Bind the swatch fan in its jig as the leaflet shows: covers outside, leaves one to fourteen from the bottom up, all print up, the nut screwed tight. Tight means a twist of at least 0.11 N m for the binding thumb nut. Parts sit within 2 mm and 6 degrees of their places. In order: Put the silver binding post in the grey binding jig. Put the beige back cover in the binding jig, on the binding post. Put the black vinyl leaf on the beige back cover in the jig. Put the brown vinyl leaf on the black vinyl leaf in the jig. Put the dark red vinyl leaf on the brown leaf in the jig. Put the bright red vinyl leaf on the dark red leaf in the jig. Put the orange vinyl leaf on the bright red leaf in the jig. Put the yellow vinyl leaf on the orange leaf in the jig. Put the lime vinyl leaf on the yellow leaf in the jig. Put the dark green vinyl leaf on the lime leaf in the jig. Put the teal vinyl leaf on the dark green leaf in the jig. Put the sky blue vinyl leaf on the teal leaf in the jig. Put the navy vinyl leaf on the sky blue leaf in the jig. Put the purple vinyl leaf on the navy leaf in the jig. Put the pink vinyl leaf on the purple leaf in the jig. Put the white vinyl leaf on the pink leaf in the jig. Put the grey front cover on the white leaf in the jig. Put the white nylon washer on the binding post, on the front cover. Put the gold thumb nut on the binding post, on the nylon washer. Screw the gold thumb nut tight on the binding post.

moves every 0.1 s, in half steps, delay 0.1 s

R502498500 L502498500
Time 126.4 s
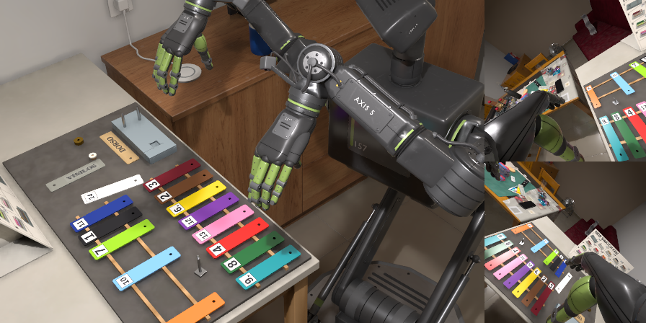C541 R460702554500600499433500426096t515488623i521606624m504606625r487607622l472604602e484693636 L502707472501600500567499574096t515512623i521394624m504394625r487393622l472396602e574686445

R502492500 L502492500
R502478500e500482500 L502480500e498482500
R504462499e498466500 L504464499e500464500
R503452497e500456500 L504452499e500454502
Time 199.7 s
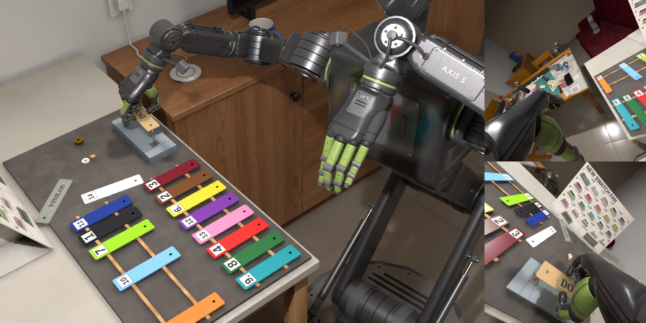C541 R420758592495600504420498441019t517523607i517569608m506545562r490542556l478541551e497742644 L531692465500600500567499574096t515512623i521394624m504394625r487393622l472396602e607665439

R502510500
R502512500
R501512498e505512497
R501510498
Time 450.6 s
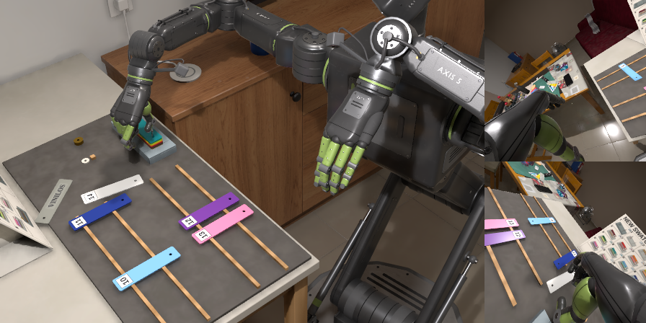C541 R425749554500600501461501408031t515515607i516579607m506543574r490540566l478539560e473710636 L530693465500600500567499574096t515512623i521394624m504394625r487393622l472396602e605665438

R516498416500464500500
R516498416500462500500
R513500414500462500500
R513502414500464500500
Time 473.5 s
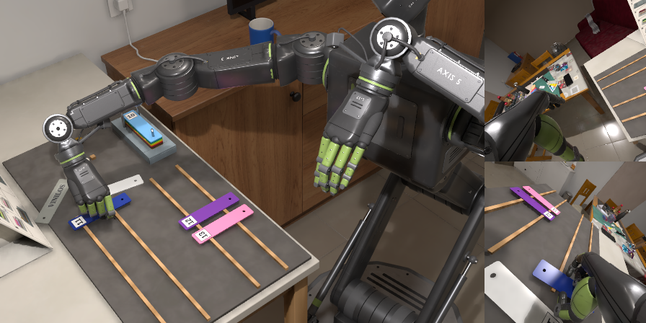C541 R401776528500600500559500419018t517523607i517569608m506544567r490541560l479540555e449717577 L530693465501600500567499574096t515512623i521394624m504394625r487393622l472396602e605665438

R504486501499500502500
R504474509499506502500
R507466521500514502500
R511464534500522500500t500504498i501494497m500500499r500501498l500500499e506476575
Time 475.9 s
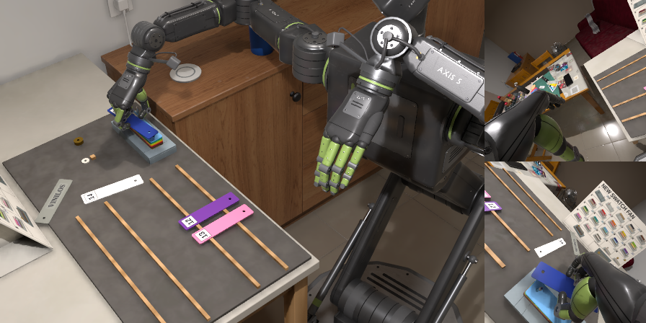C541 R417755587500600500430500429019t517523607i517568608m506545563r490543556l478542551e493711650 L530693465500600500567499574096t515512623i521394624m504394625r487393622l472396602e605666438

R512498538500526500500
R508502525500518500500
R505504513502510500500
hold
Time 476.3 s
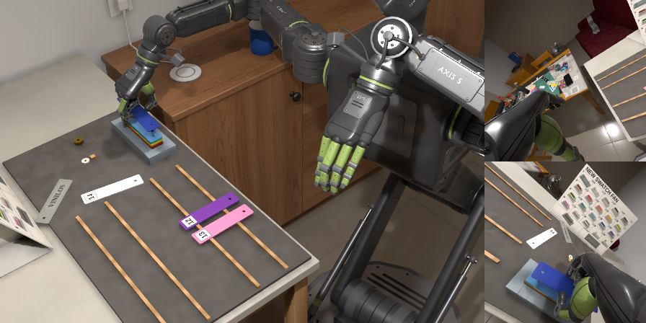C541 R419756593500600501421500439019t517523607i517568608m506545563r490543556l478542551e498711652 L530693465500600500567499574096t515512623i521394624m504394625r487393622l472396602e605666438

hold
hold
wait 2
R499500496
hold
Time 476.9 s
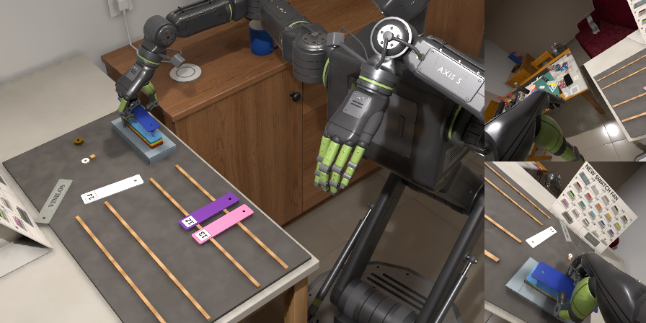C541 R419756594500600501420501440019t517523607i517568608m506545563r490543556l478542551e498710652 L530693465500600500567499574096t515512623i521394624m504394625r487393622l472396602e605666438

hold
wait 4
R502500500498502499500
R504502499496502499500
R504502499498502499500
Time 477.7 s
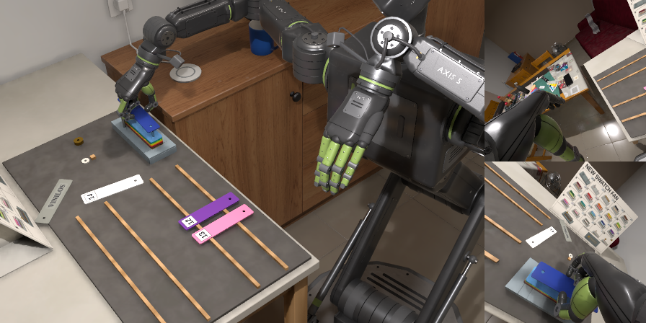C541 R418756593501600500420501440019t517523607i517568608m506545563r490543556l478542551e498710652 L530693465500600500567499574096t515512623i521394624m504394625r487393622l472396602e605666438

R502502500
R501504498
R501504498
hold
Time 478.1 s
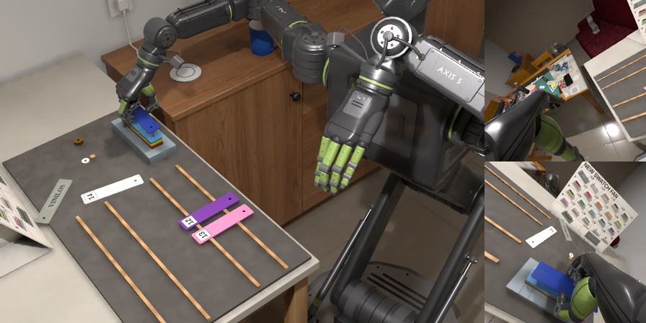C541 R419758593501600499419501441019t517523607i517568608m506545563r490543556l478542551e498710652 L530693465500600500567499574096t515512623i521394624m504394625r487393622l472396602e605666438

hold
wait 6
R502502500
R502506500
R501508498
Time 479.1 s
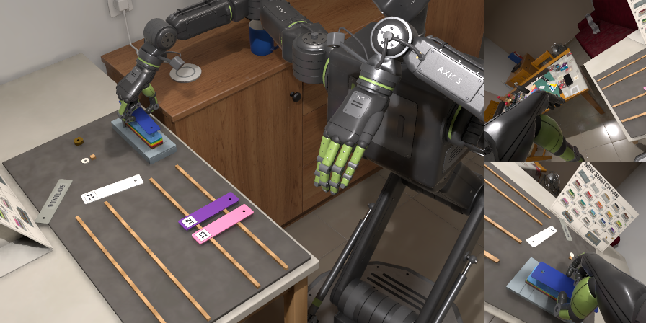C541 R419758594501600499419501441019t517523607i517568608m506545563r490543556l478542551e498710652 L530693465500600500567499574096t515512623i521394624m504394625r487393622l472396602e605666438

R501510498
Re502508500
R500504500
R500506500
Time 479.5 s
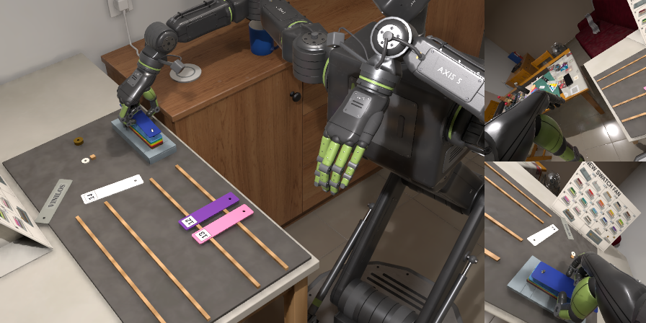C541 R419760593501600499419501441019t517523607i517568608m506545563r490543556l478542551e498711652 L530693465500600500567499574096t515512623i521394624m504394625r487393622l472396602e605665438

R502510500
R504514499499500502500
R502516500
R502514500
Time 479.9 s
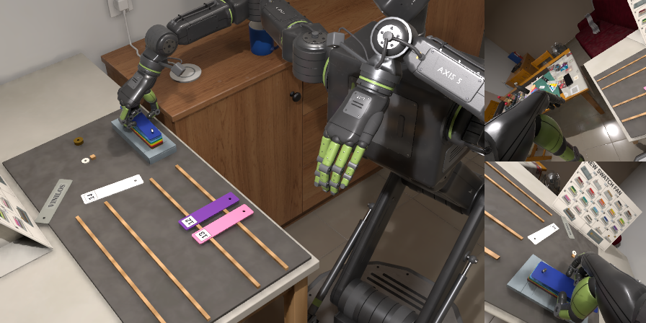C541 R419764594501600499419500441019t517523607i517568608m506545563r490543556l478542551e499712652 L530693465500600500567499574096t515512623i521394624m504394625r487393622l472396602e605665438

R501508498
R501504498
hold
hold
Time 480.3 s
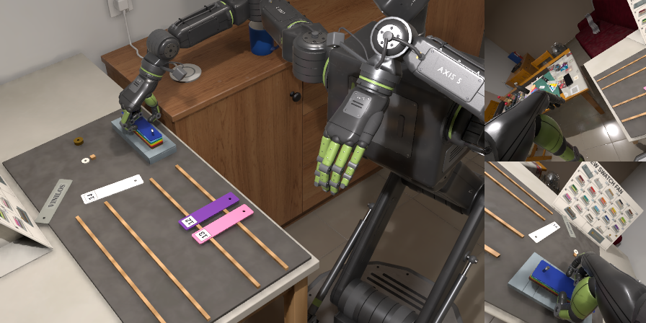C541 R419765594501600498419500441019t517523607i517569608m506545563r490543556l478542551e499711652 L530693465500600500567499574096t515512623i521394624m504394625r487393622l472396602e605665438

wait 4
Rt500503498i501496499
Rt501500500i500499500
Rt500498500i500502500
Rt499495500i499504500
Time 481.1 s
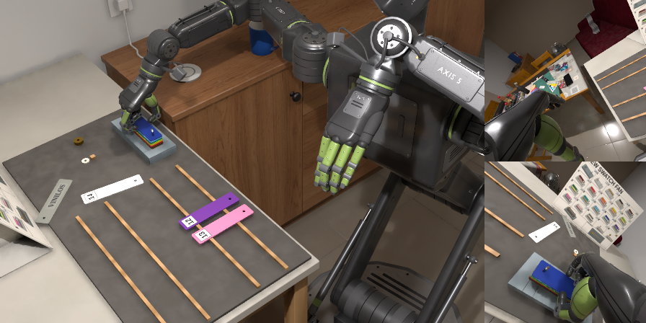C541 R419765594501600498419500441019t517522607i517569608m506545563r490543556l478542551e499711652 L530693465500600500567499574096t515512623i521394624m504394625r487393622l472396602e605665438

Rt499492501i499510500m500499503r500499502l500499501
Rt499494500i499508500m500499507r500497503l501497503
Rt499497500m500498507r500498506l501498506
Rm500499507r500499504l501499504
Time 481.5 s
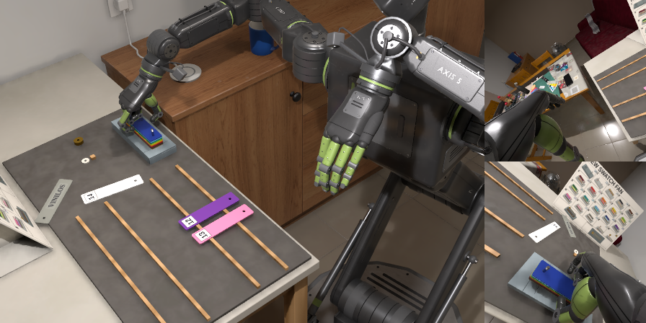C541 R419765593500600499419499441030t516515607i516578608m506543569r490540559l478540554e499711652 L530693465500600500567499574096t515512623i521394624m504394625r487393622l472396602e605665438

Rm500500505r500500503l500500503
Rr500500502l500500502
Rr500500502
Rm500500501r500500502l500500502
R502498500r500500502
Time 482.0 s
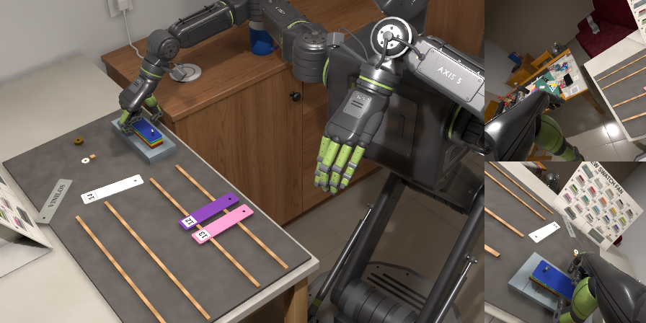C541 R419765594500600499419499441030t515515607i516578608m506543574r490541563l478540558e499711652 L530693465500600500567499574096t515512623i521394624m504394625r487393622l472396602e605665438

Rr500500502
Rr500500502l501500501
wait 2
R501492498
R501484498502500500500
R508478490502494500500
